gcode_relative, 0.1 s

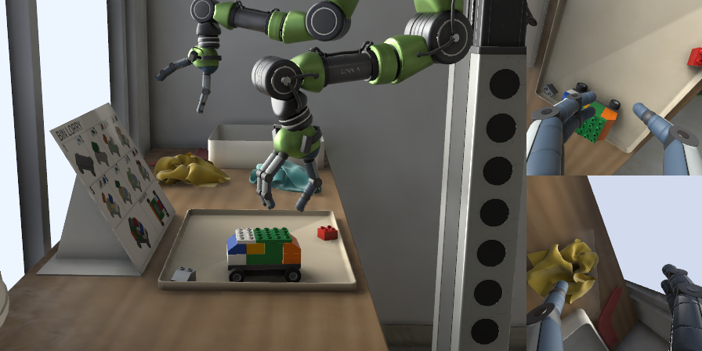R 623 -369 253, 58 -5 -81, 78 -25 57, 126, tips 0 -75 146, 12 74 147, -12 74 147. L 339 315 119, 20 6 -98, -89 -42 -20, 51, tips 0 35 146, 12 -33 147, -12 -33 147. Base. Camera 360 1599 453, 2 -98 -22, -100 -2 1

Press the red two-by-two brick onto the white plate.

T2 G91 G1 X-8.3 Y-12.3 Z0.2 A1.1 B0.8 C-8.2 S47.8
T2 M100 (thumb) 0.0 1.6 1.0
T2 M100 (index) 0.0 -0.9 1.0
T2 M100 (middle) 0.0 -0.7 1.0
